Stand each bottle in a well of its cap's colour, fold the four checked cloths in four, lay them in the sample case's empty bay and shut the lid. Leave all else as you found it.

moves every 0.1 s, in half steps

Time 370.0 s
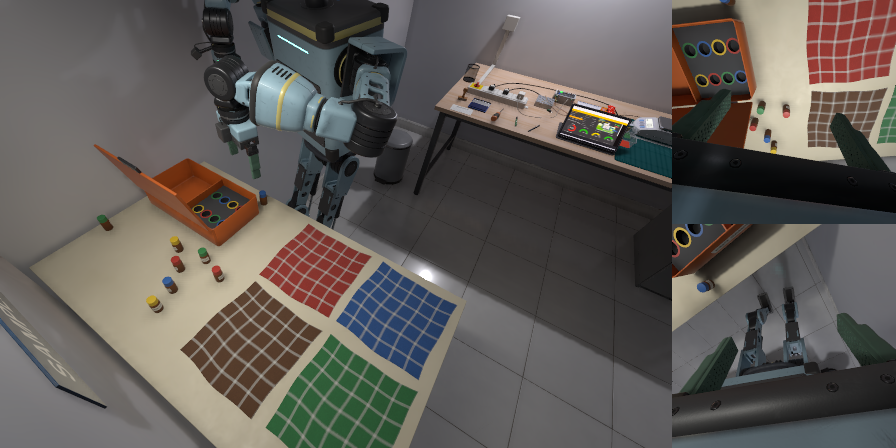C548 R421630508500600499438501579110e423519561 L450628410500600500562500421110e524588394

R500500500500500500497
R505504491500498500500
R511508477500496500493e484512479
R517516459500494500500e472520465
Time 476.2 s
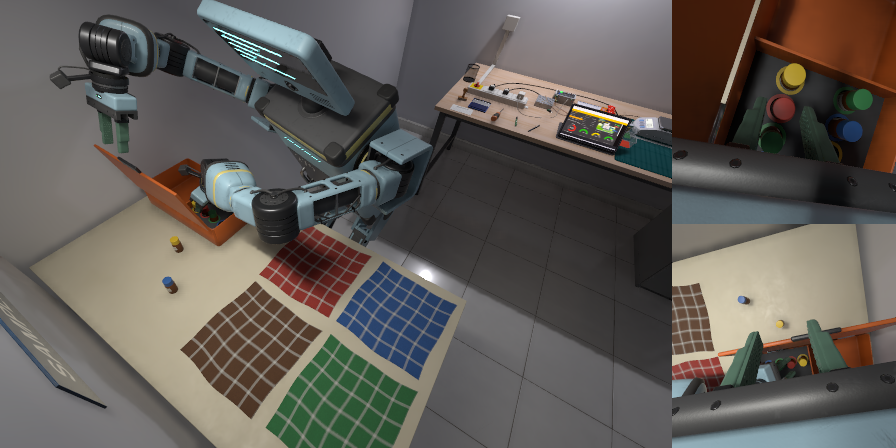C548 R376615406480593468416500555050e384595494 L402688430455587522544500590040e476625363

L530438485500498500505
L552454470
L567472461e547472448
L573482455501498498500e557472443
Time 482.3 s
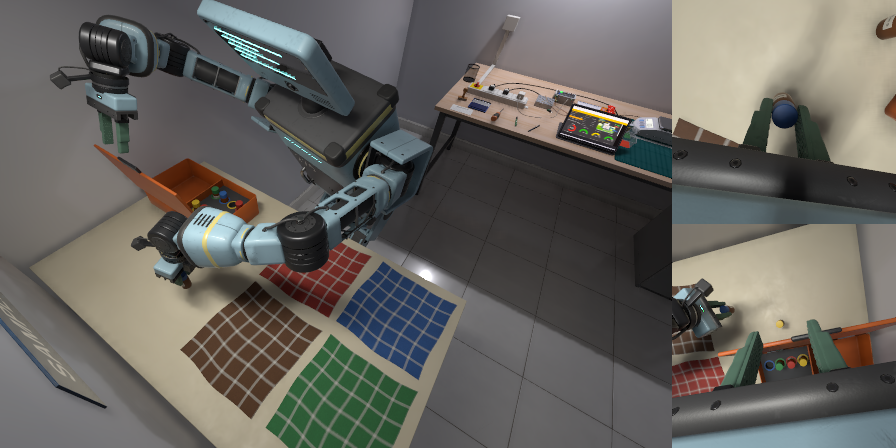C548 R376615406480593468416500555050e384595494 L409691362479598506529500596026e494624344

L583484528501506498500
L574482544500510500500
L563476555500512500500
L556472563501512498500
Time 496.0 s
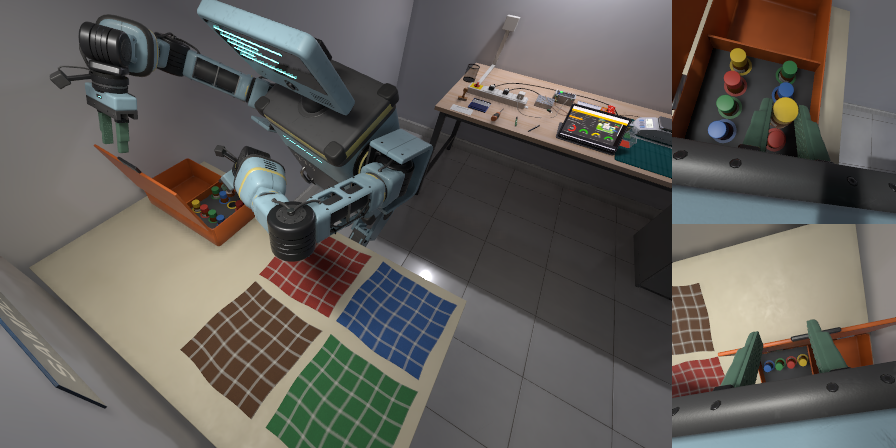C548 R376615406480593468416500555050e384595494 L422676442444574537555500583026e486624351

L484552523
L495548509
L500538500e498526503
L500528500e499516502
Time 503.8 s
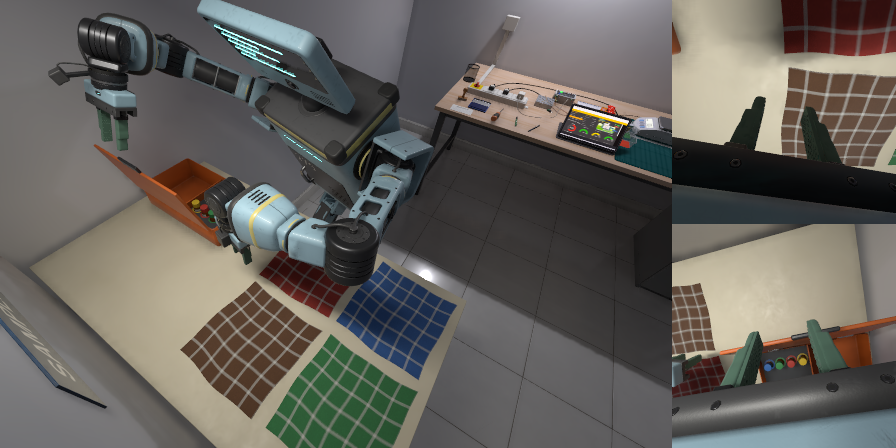C548 R377612406479593468416500554050e384596493 L448676372499600499569500427041e514615333

R502454501e494496483 L498456499499500502500e503494502
R502446501499500502500e499484481 L500448500e504484505
R502442501e505476484 L500442500499500502500e505474508
R502452501e507474488 L502452501e504472509
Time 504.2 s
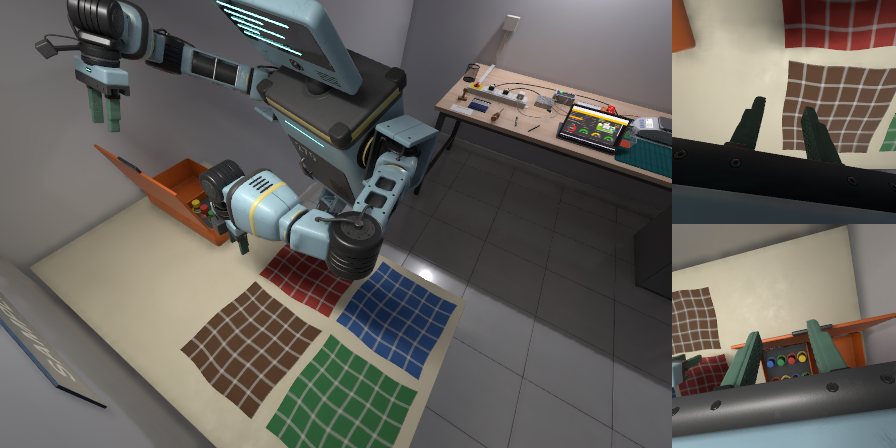C548 R377600406478592467416500554050e383593489 L448664371498600499569500427041e515612334

R502460501e507472492 L500460500e506470510
R502456501499500502500e509468496 L498458499e506464513
R502456501e512468495 L500456500499500502500e508462514
R502458501e514468496 L502460501e509464517
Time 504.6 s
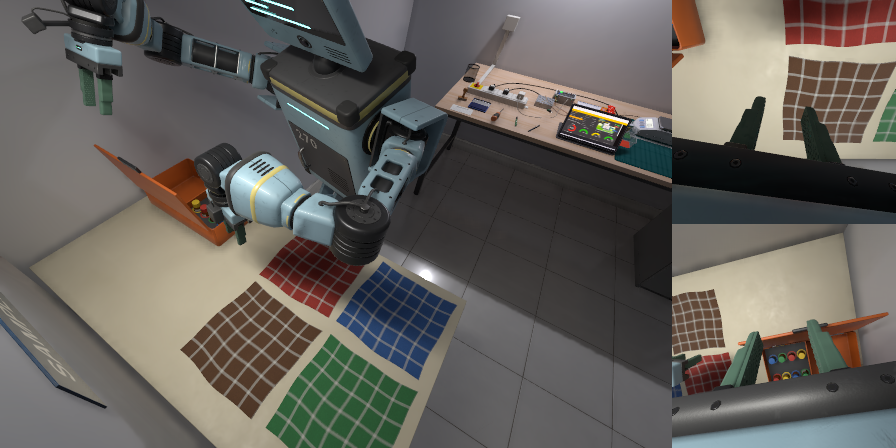C548 R378591407478592467416499554050e385586488 L448654371497600498569500427041e517604336

R502460501e517468498 L502462501e509464519
R500460500e521466496 L500460500e509462524
R498466499e525472494 L499464502501500498500e510466527
R497476498501500498500e528480491 L499474502e511472529
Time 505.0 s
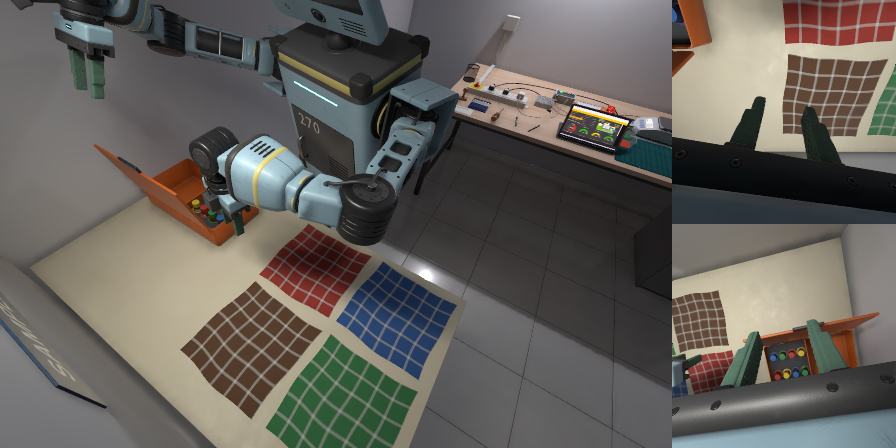C548 R378582407478592467416500554050e390579487 L448646372498600498569500427041e519596341

R494492494502500497500e529488489 L500488500501500498500e511482529
R492512493504500498500e518508485 L500506500504500498500e503502518
R494516494e503516488 L500512500
L500508500501500498500
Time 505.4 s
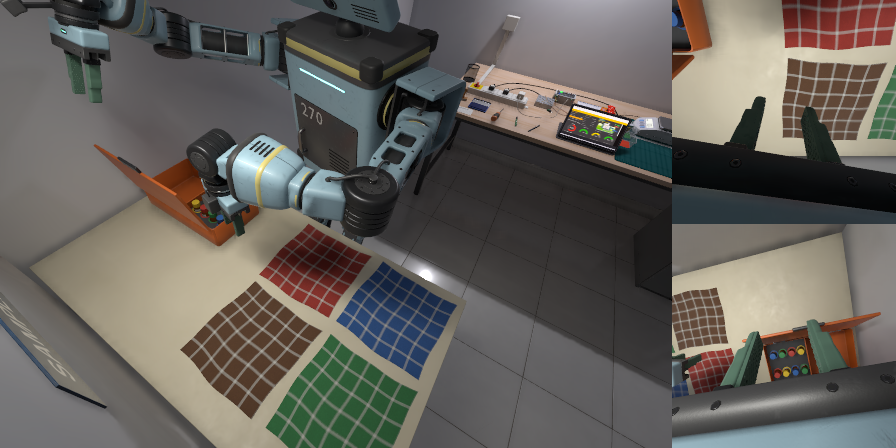C548 R376585405480593469416500554050e394579484 L448648372500600501569500427041e520596345

hold
hold
L502496501
B496504505
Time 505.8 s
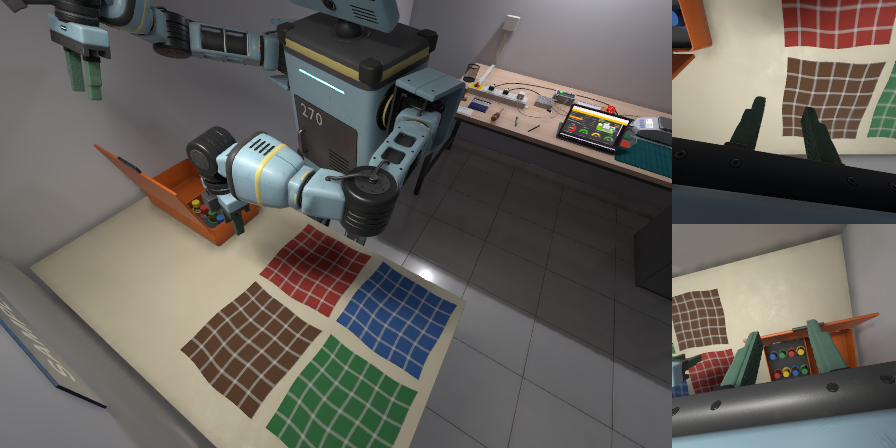C548 R377583406480593468416500554050e394579484 L448646372500600500569500427041e520595345

B488510514
B478518525
B470524534
B465529540
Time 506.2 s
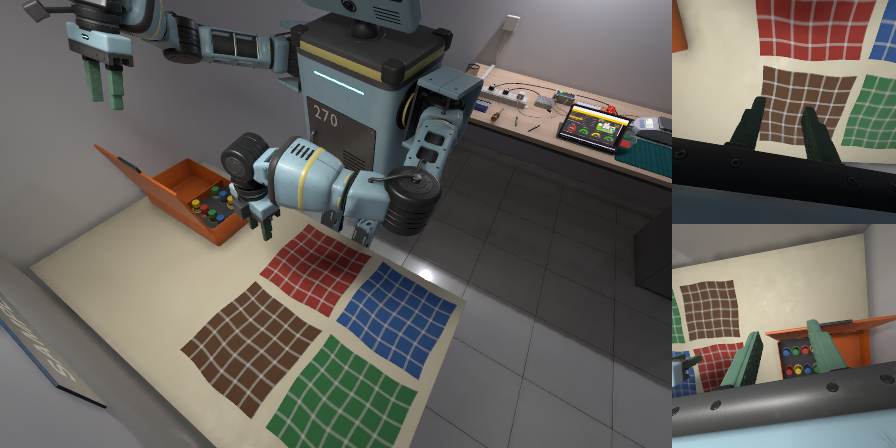C548 R395583395482593467412500547050e403579477 L469646367500600500574500433041e539595347

R506496501 B462530542
B463529541
B467527538
B473522531
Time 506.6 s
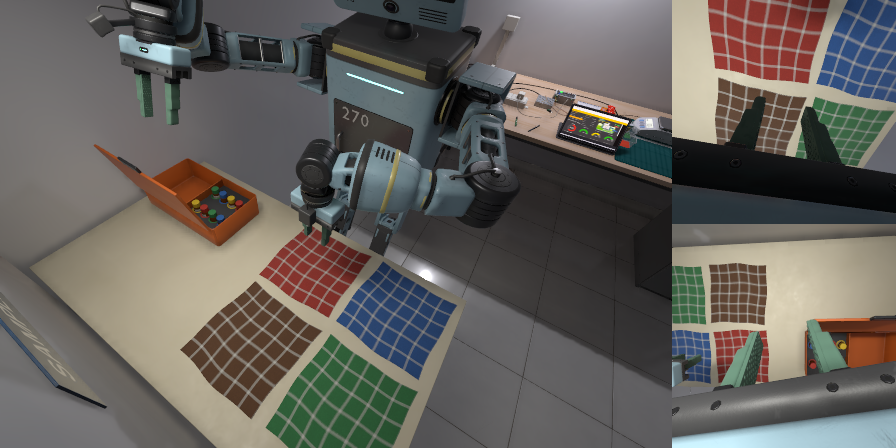C548 R425583384486593465407500536050e423579465 L502646365500600500582500443041e574595353

B481516522
B490508511
hold
hold
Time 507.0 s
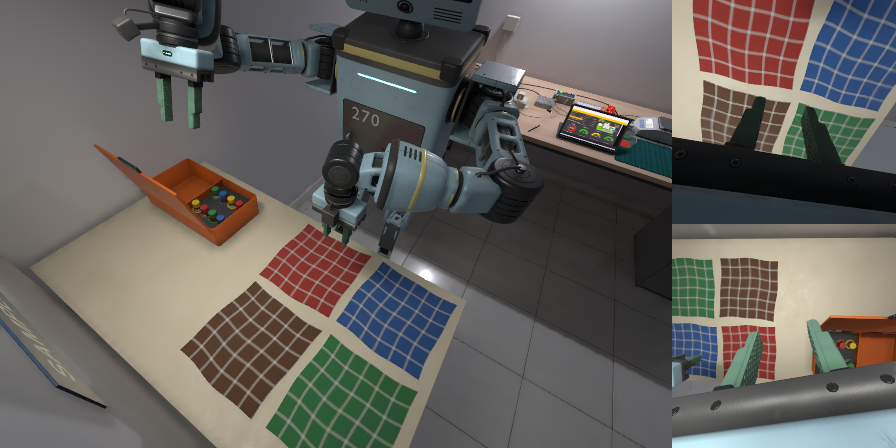C548 R432583382487593465406500534050e430579462 L509646365500600500584500445041e586595356

hold
hold
hold
hold
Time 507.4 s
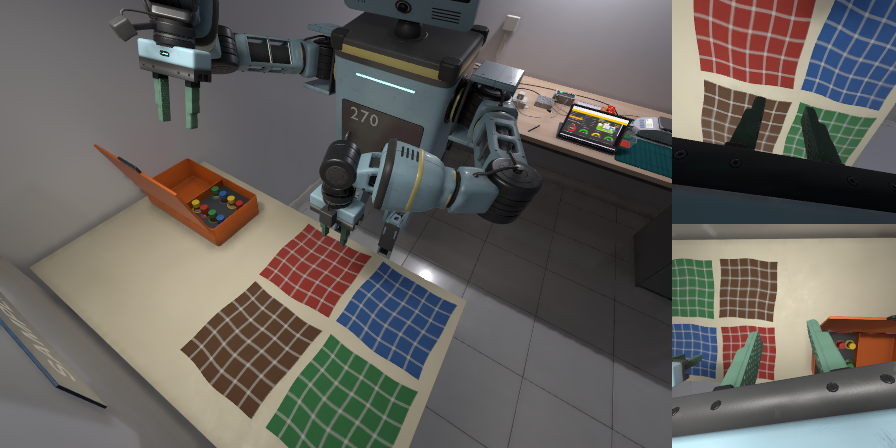C548 R432583382487593464406500533050e430579462 L509646365500600500584500445041e585595356

hold
R498504499 L498502499
R507516500503502499500e497500505 L499508497
R518532501504504498497e495498509 L501514494
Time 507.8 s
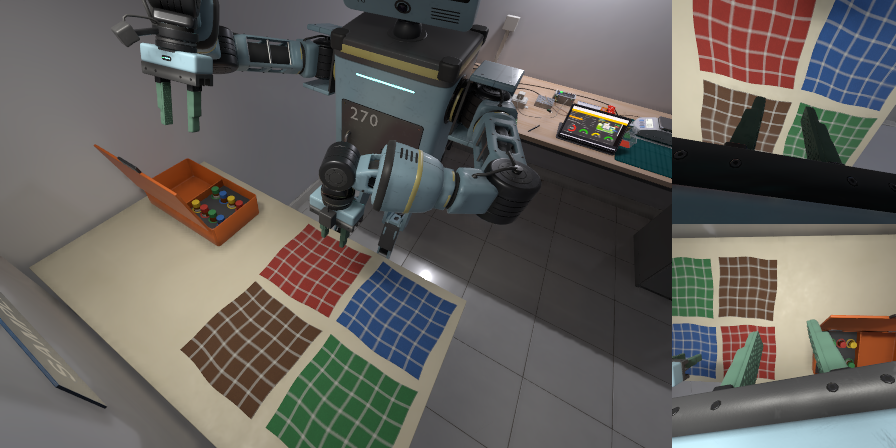C548 R432586381487593466406500534050e430579462 L509648364500600500584500445041e585595356

R525550501506504497500e493502512 L499524490
R532566500509506496500e494512506 L497530489500500500497
R535582500510508494500e496528495 L497540489
R536584498511506493500e498536492 L496538486
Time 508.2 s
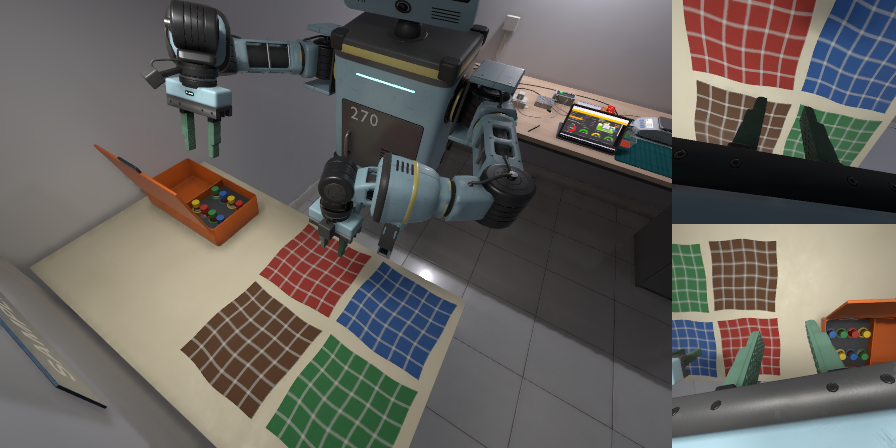C548 R440601381489596473408501539047e429582464 L508655362500600500584500445038e585599356

R535582500511506493500 L497536485
R535584500512508495496 L498540487
R532584500512508495500 L497540489
R531586499511508493500 L498538487
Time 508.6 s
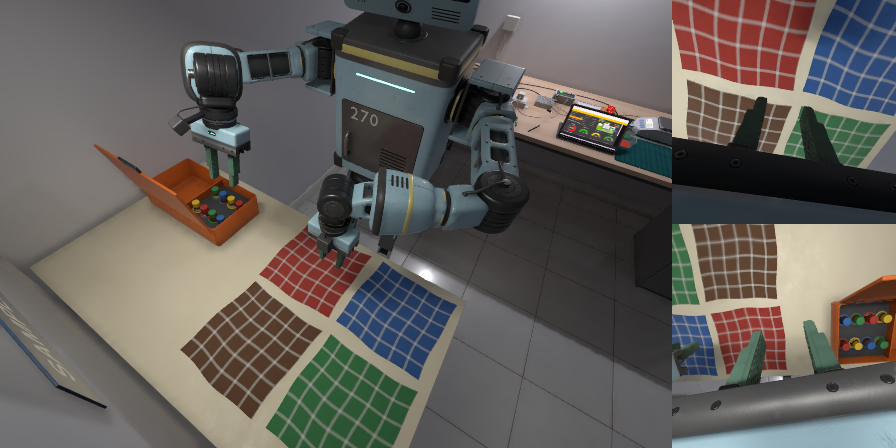C548 R447619381492598482410501544043e429591461 L508663359500600500584500445038e584603356

R531586499511508493500 L496540486
R529586498510508494496 L495540488
R524586498510506494500 L496540491
R524586498510506494500e513534487 L496538491
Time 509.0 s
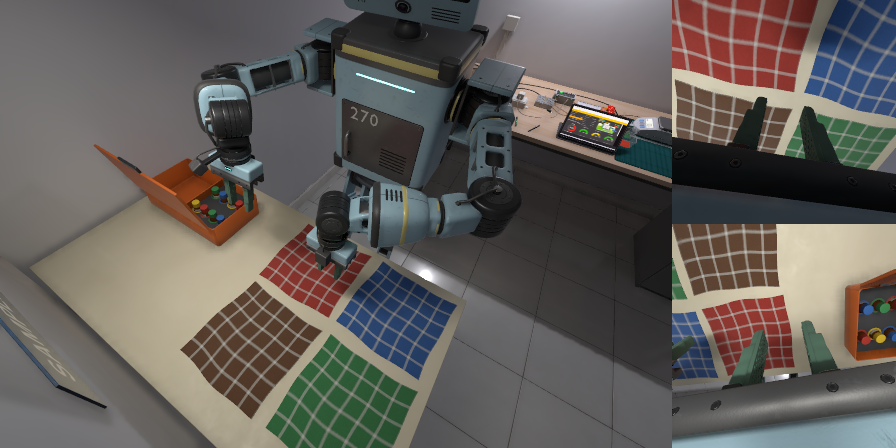C548 R453638381496599491413501549039e431600458 L507672357500600500584500445038e583607357

R522586499512508495500e514534485 L496540491
R520586498512508495497e516538484 L494540490
R518592497510506494500e517544487 L494542490
R515586495506506497500e518540490 L493536491
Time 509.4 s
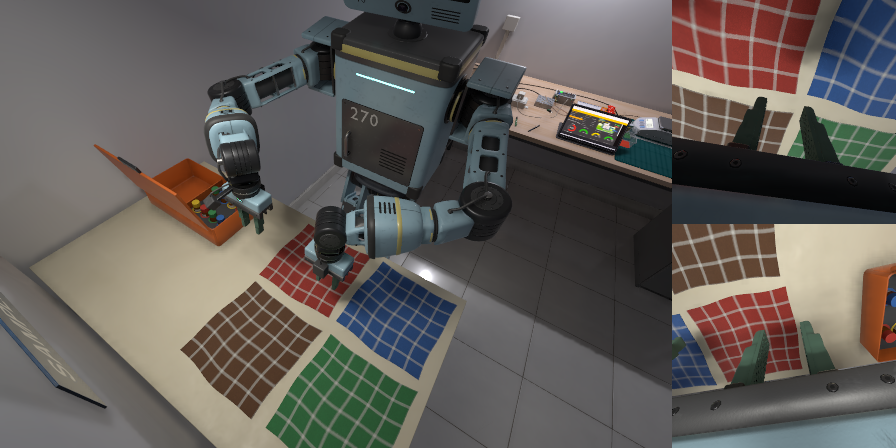C548 R456655380499600498416500554036e434609455 L506680355500600500584500445038e582612358

R513588494504504498500e517540491 L494538494
R513588494501500498500 L495542492
R511588493 L496542491
R510588494 L493538491
